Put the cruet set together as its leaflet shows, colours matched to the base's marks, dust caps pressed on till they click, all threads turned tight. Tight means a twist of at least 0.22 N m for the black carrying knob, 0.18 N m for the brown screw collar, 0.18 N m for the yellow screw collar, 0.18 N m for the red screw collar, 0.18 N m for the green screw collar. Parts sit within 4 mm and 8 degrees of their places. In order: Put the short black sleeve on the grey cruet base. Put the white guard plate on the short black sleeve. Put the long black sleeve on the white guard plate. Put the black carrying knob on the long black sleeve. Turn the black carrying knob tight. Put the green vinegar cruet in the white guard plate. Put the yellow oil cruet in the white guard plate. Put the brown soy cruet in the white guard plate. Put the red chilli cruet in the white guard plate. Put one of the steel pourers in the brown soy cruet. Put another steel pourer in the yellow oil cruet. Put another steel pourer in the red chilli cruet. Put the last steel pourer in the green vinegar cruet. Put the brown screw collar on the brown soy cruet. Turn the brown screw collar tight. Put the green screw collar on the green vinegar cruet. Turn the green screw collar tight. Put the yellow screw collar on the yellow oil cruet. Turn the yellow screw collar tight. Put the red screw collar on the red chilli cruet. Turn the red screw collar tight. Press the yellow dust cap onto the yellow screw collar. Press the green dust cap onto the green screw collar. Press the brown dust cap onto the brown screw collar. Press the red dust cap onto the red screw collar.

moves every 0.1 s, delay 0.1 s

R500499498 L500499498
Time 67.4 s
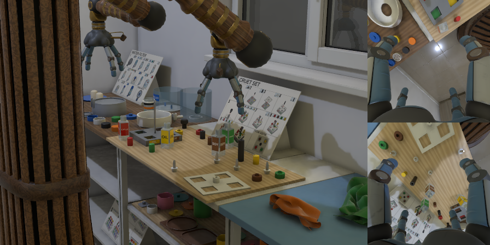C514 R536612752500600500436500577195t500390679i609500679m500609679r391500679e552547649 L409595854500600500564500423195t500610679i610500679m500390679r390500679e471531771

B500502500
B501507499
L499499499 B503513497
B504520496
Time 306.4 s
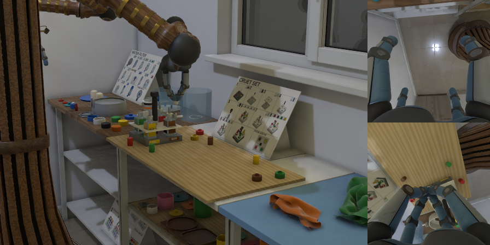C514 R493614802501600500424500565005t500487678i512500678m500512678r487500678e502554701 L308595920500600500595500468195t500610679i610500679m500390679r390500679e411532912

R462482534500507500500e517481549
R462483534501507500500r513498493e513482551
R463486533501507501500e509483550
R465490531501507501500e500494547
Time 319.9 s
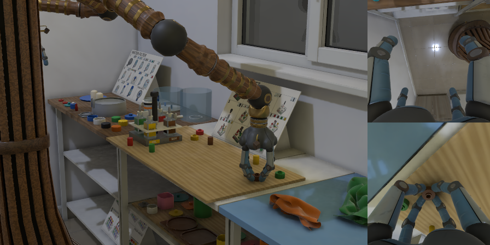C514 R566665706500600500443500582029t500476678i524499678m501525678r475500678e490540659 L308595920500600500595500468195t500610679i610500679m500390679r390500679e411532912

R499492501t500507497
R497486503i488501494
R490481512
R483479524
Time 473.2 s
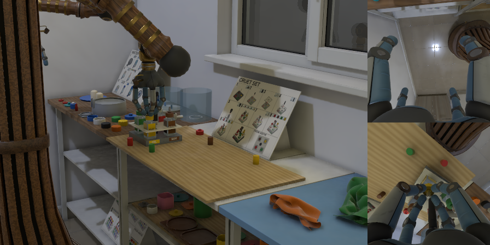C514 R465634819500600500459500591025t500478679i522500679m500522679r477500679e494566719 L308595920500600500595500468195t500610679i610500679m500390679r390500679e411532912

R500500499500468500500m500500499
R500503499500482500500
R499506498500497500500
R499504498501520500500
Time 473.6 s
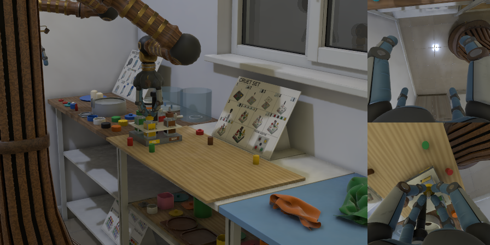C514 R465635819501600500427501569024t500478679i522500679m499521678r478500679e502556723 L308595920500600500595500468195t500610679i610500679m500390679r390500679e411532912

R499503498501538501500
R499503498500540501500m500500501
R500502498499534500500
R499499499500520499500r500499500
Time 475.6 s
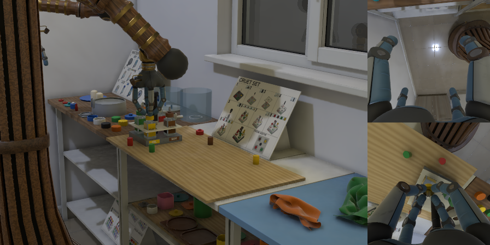C514 R465634819500600500479500598024t500479678i522500679m500522679r478498679e492568718 L308595920500600500595500468195t500610679i610500679m500390679r390500679e411532912

Rt500500501r500502500
R500499499500497500500t500496501i503500500m500503500r497502500
R500499499500480500500t500491501i509500500m500509500r491501500
R500500499500463500500t500490500i509500500m500509500r490500500
R500500499500461500500m500507500
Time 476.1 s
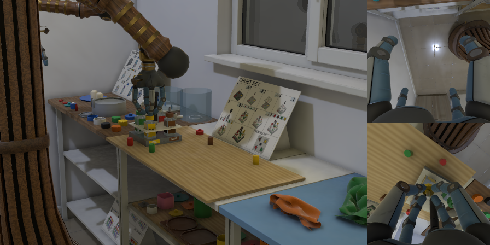C514 R465634819500600500466500594030t500475679i525500679m500525679r476500679e494566719 L308595920500600500595500468195t500610679i610500679m500390679r390500679e411532912

R500499499500467500500
R500499498500481500500r499500500
Ri501500500
R499503498
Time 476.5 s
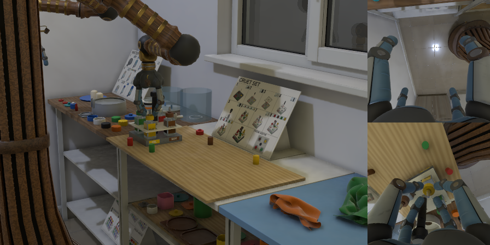C514 R465634819501600500427501568044t500468679i531500679m500531679r468500679e502556723 L308595920500600500595500468195t500610679i610500679m500390679r390500679e411532912

R499507499
R499509499
R500508499
R500506498
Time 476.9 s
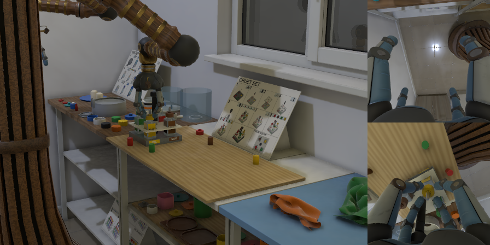C514 R465636819500600500427501568044t500468679i532500679m500532679r468500679e501557722 L308595920500600500595500468195t500610679i610500679m500390679r390500679e411532912

R500503498
R500501499
hold
hold
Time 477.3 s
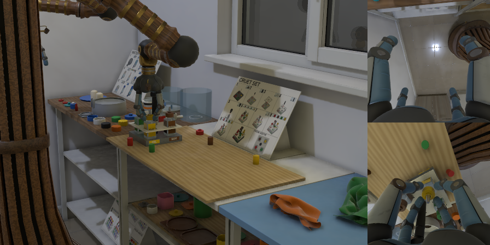C514 R465638819500600500427501568044t500468679i532500679m500532679r468500679e501558722 L308595920500600500595500468195t500610679i610500679m500390679r390500679e411532912

Rt500503500i498500500m500497500r503500500
Rt500505500i495500500m500495500r505500500
Rt500505500m500495500
Rt500505500i495500500m500494500r505500500
Rt500502500i498500500m500498500r502500500
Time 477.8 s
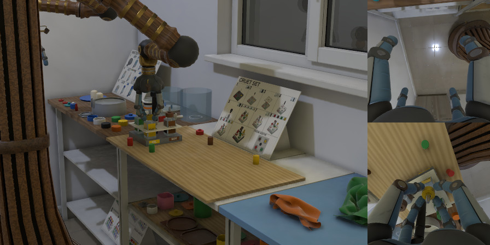C514 R465638819500600500427501568036t500472679i528500679m500528679r472500679e501558722 L308595920500600500595500468195t500610679i610500679m500390679r390500679e411532912

Rt500505498i493500497m500492497r507500497
Rt500511494i485500492m500484491r515500492
Rt500512493i484500491m500483490r517500491
Rt500511494i485500492m500484491
Rr516500492
Rm500484492
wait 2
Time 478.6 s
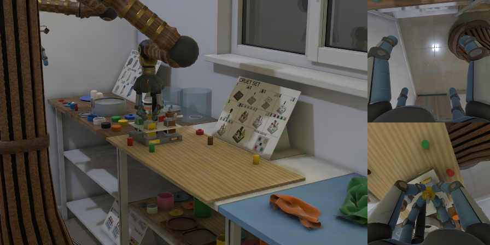C514 R465639819500600500427501568028t500476678i524500677m500524678r476500678e501558722 L308595920500600500595500468195t500610679i610500679m500390679r390500679e411532912

hold
R499500498500501500500
R499500498500507500500
R500499498501514500500
R499499498501517500500
R499499499500518500500t500513494i483501491m498481490r518498491e491510498
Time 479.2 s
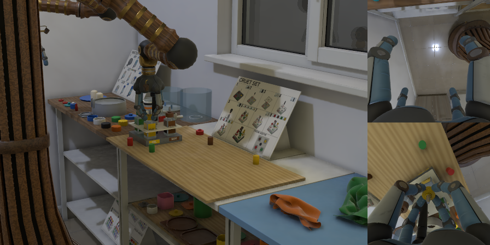C514 R465639819500600500435500576028t500476678i524499677m501524678r476501678e499560721 L308595920500600500595500468195t500610679i610500679m500390679r390500679e411532912

R499499499500518500500t500514492i480502489m497479488r520497489
R499499498500518500500t500516491i477503487m496477486r522496487
R498499498500518500500i477504487
R498499498500517500500m494477486
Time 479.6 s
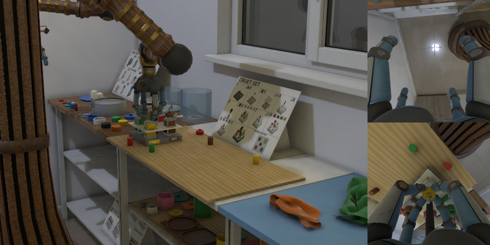C514 R465639819500600500454500589028t500476678i524498677m503523678r477502677e495565719 L308595920500600500595500468195t500610679i610500679m500390679r390500679e411532912

R498499498500511500500i477506487m493477487r521494488
R498499498500505500500i477507487m491477487r521492488
hold
Ri477509487m490477487r521490488
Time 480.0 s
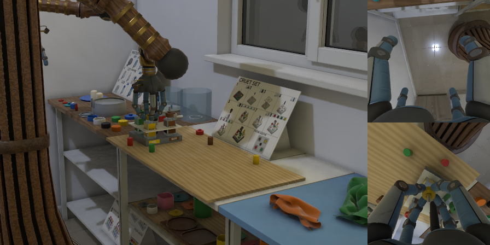C514 R465639819500600500471500596028t500476678i524497677m505523678r477504677e492568718 L308595920500600500595500468195t500610679i610500679m500390679r390500679e411532912

Rt500512493i483504491m493482490r517492491
Rt500504498i494502497m497494497r506497497
Rt500499500i501500500m500501500r499500500
Rt500499500r499500500
Rt500498500i502501500m500502500r499499500
Rt500498500i503501500m500502500r499499500
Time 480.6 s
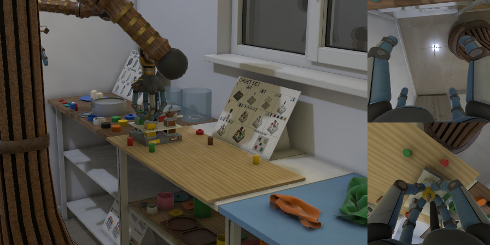C514 R465639819500600500472500596032t500474678i525496677m505525678r474505678e491568718 L308595920500600500595500468195t500610679i610500679m500390679r390500679e411532912

Rt500495500i506501501m499506500r495498500
Rt500495500i506502501m497506500r493496500
Ri505502501r493496500
Rt500498501i503502501m497503501r496497501
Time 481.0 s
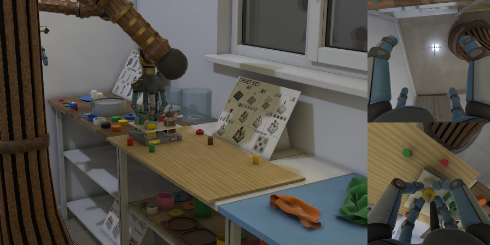C514 R465639819500600500473500596041t500469678i530497678m503530678r470503678e491568718 L308595920500600500595500468195t500610679i610500679m500390679r390500679e411532912

Rm498502501r499499501
hold
Rt500499500i501501500
hold
R500498499
R500491499
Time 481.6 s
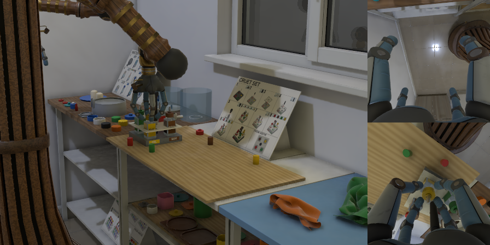C514 R465639819500600500473500596047t500467679i533500679m500533679r467500679e491568718 L308595920500600500595500468195t500610679i610500679m500390679r390500679e411532912

R499482499
R499467499
R500455498e515486507
R500449499e530468512
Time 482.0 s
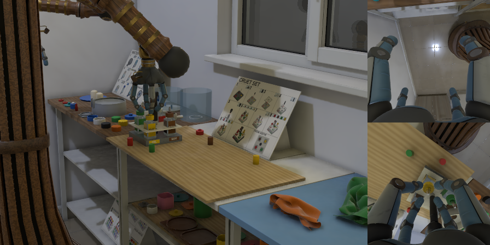C514 R465628819500600500473500596047t500466679i533500679m500533679r467500679e493567719 L308595920500600500595500468195t500610679i610500679m500390679r390500679e411532912

R501449500e540451517
R505455502500504501500e538447517
R511465506500508501500e525462513
R520482512500510501500e510482511
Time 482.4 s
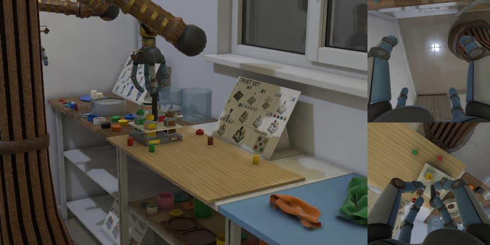C514 R467607820501600500477500597047t500466679i533500679m500533679r467500679e507549725 L308595920500600500595500468195t500610679i610500679m500390679r390500679e411532912

R530498518500511501500
R537510523500512500500
R540517525500513500500
R542519525501513500500
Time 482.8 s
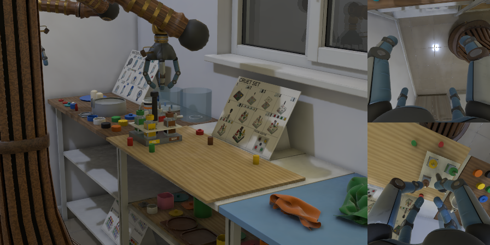C514 R478607828500600500492500600047t500466679i533500679m500533679r467500679e510545729 L308595920500600500595500468195t500610679i610500679m500390679r390500679e411532912

R542520525501513499500e498500516
R541520525501513499500e499498520
R541519526501513499500e497500522
R541519525501514499500e494503523
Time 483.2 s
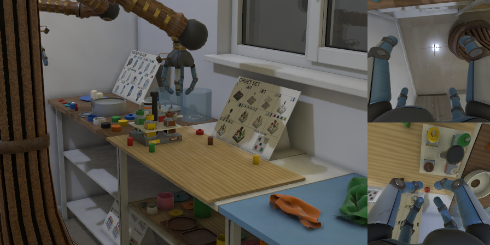C514 R499617841499600499514501599047t500466679i533500679m500533679r467500679e509545737 L308595920500600500595500468195t500610679i610500679m500390679r390500679e411532912

R540521524501514499500e490506525
R536527521502513498500
R529533517502512498500
R518541510501510498500
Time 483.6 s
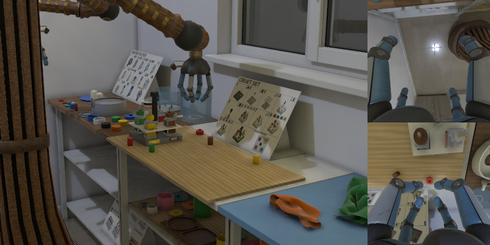C514 R516628852499600499534501594047t500466679i533500679m500533679r467500679e505547747 L308595920500600500595500468195t500610679i610500679m500390679r390500679e411532912

R509547504501508498500
R503547501e486514512
R500543499e488511510
R500532498501501499500
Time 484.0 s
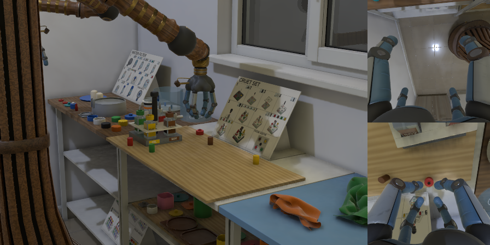C514 R519645854499600499543501590047t500466679i533500679m500533679r467500679e499552755 L308595920500600500595500468195t500610679i610500679m500390679r390500679e411532912

R499521498
R499510498501500499500
R499504498
hold
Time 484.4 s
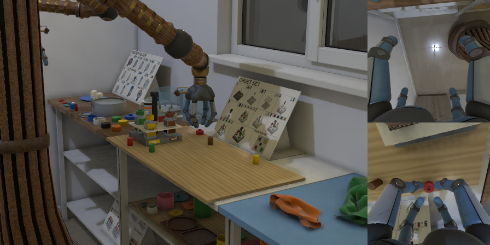C514 R519656854500600500543500590047t500466679i533500679m500533679r467500679e496555757 L308595920500600500595500468195t500610679i610500679m500390679r390500679e411532912

hold
hold
R500507499
R500515499
R499518499
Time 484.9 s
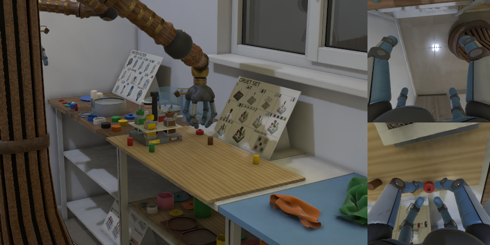C514 R520657854500600500543500590047t500466679i533500679m500533679r467500679e495556757 L308595920500600500595500468195t500610679i610500679m500390679r390500679e411532912

R499517499
R499511498
R500504498
hold
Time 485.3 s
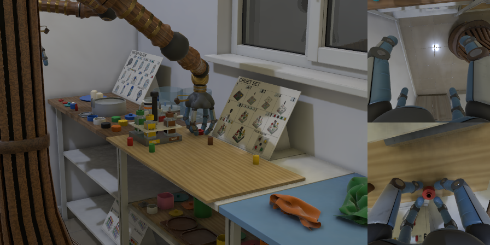C514 R519665854500600500543500590047t500466679i533500679m500533679r467500679e493558760 L308595920500600500595500468195t500610679i610500679m500390679r390500679e411532912

hold
Rt500503500i497500500m500497500r503500500
Rt500505500i495500500m500495500r505500500
Rt500505500
Rt500506500i495500500m500495500r505500500
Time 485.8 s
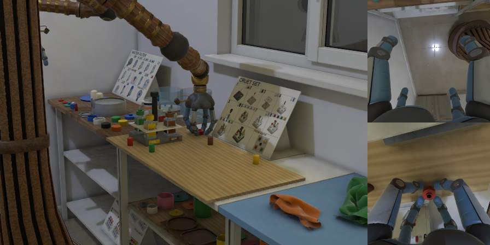C514 R519665854500600500543500590043t500468679i531500679m500531679r469500679e492558760 L308595920500600500595500468195t500610679i610500679m500390679r390500679e411532912

Rt500501499i499500499m500498499r502500499
Rt500505497i493500497m500493497r507500497
Rt500508496i488500495m500488495r512500495
Rt500509496i487500494m500487494r513500494
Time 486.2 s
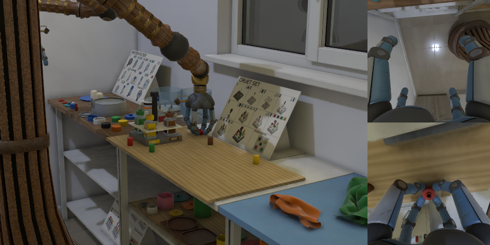C514 R519665854500600500543500590035t500472679i527500678m500527678r473500678e492558760 L308595920500600500595500468195t500610679i610500679m500390679r390500679e411532912

Rt500508497i489500495
Ri489500495
hold
hold
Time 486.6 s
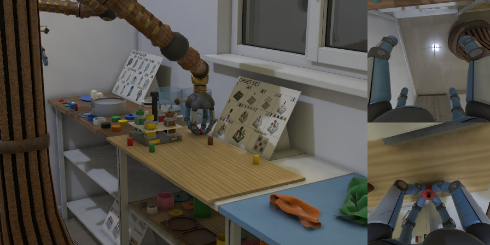C514 R519665854500600500543500590029t500475677i525500677m500524677r476500677e492558760 L308595920500600500595500468195t500610679i610500679m500390679r390500679e411532912

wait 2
R499497499
R499491499
R499484498500501500500
R495472498500504500500e509492494
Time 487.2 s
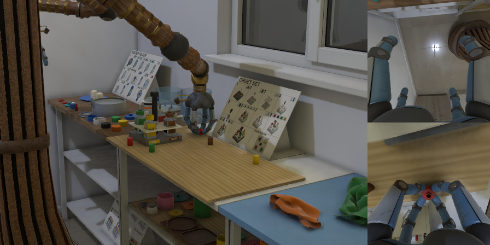C514 R519664854500600500543500590029t500475678i525500677m500524677r476500677e493558759 L308595920500600500595500468195t500610679i610500679m500390679r390500679e411532912

R490462498500507500500e512491490
R483458498500509500500e510494489
R475458498500510501500e506497490
R469459498500510501500e503499493
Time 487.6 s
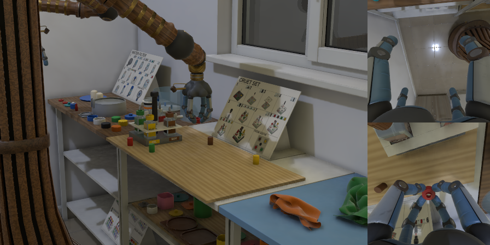C514 R515649854501600500552499586029t500475678i525500677m500524677r476500677e497556753 L308595920500600500595500468195t500610679i610500679m500390679r390500679e411532912

R466462497499509501500e501500496
R463465497499509501500e500501499
R461467497499510501500e498502501
R459469497499510501500e496503503
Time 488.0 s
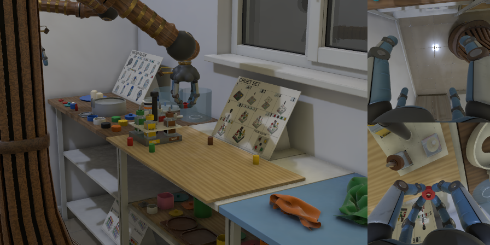C514 R503634853501600501562499578029t500475678i525500677m500524677r476500677e498556748 L308595920500600500595500468195t500610679i610500679m500390679r390500679e411532912

R458470497499510500500e495504505
R459475496500509500500e494505507
R462483497500508501500
R471497497499507501500
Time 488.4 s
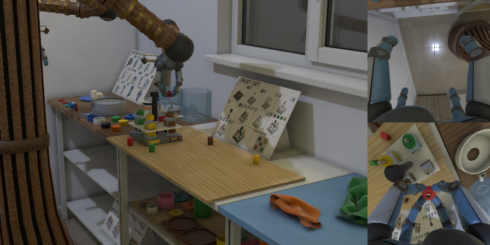C514 R485620853501600501573499568029t500475678i525500677m500524677r476500677e496558749 L308595920500600500595500468195t500610679i610500679m500390679r390500679e411532912

R481510498499505501500
R491518499
R497519498
R500512498
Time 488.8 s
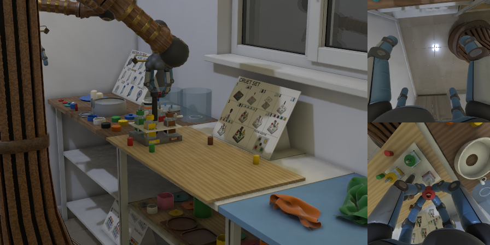C514 R474622852500600500579500561029t500475678i525500677m500524677r476500677e492563750 L308595920500600500595500468195t500610679i610500679m500390679r390500679e411532912

R500505498
R499501499
R499500499
hold
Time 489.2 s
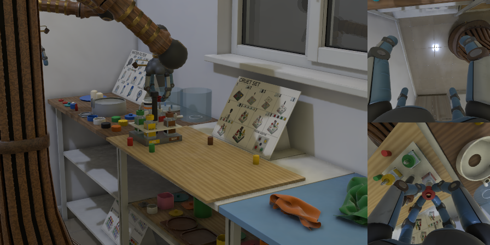C514 R474626852500600500579500561029t500475678i525500677m500524677r476500677e491564749 L308595920500600500595500468195t500610679i610500679m500390679r390500679e411532912

hold
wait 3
R499501498
R499502499
R499503499
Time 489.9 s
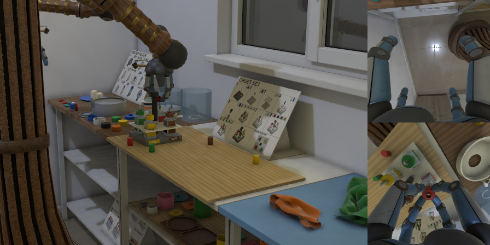C514 R474626852500600500579500561029t500475678i525500677m500524677r476500677e491564749 L308595920500600500595500468195t500610679i610500679m500390679r390500679e411532912

R500504499i489501495m499490495r510499495
R500505498e501498502
R500504498
R500504498
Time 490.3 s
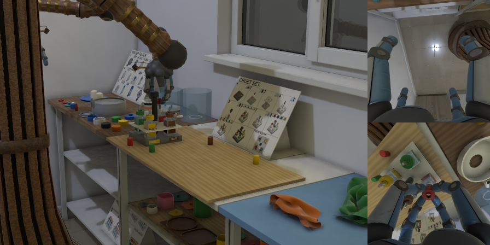C514 R474629852500600500579500561029t500475678i524500677m500524677r476500677e491564749 L308595920500600500595500468195t500610679i610500679m500390679r390500679e411532912

R499504499
R499504499
R500504499
R500504498
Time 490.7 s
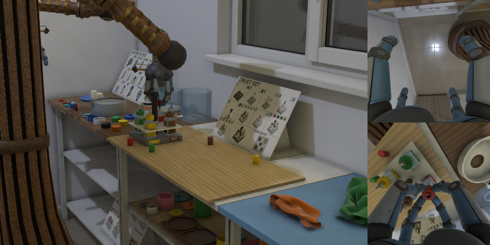C514 R474631852500600500579500561029t500475678i524500677m500524677r476500677e490565749 L308595920500600500595500468195t500610679i610500679m500390679r390500679e411532912

R500504498
R500504499
R500504499
R499505498
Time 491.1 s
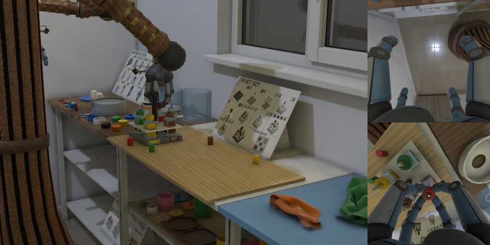C514 R474633852500600500579500561029t500475678i524500677m500524677r476500677e490566749 L308595920500600500595500468195t500610679i610500679m500390679r390500679e411532912

R499505498i489499495m501490495r511501495
R499504499
R500504499
R500504498
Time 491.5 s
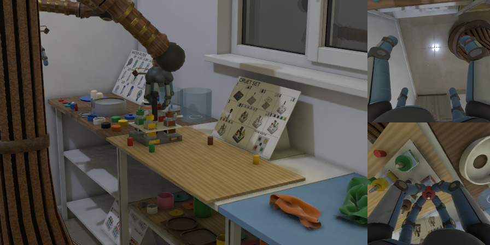C514 R474635852500600500579500561029t500475678i524500677m500524677r476501677e489566749 L308595920500600500595500468195t500610679i610500679m500390679r390500679e411532912

R499505498
hold
R499501499
hold
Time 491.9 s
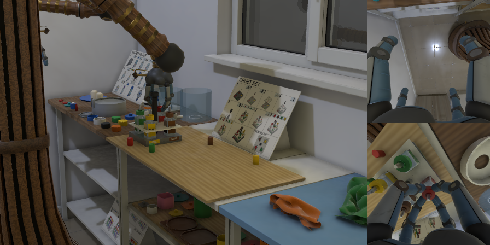C514 R474637852500600500579500561029t500475678i524500677m501524677r476501677e488567749 L308595920500600500595500468195t500610679i610500679m500390679r390500679e411532912

hold
Rt500506498i492500496m499493497r508499497
Rt500502499i497500499m500497499r503500499
Rt500499500i501500500m500501500r499500500
Rt500498500m500501500
Rt500498500i502500500m500502500r498500500
Rt500497500i503500500m500502500r498500500
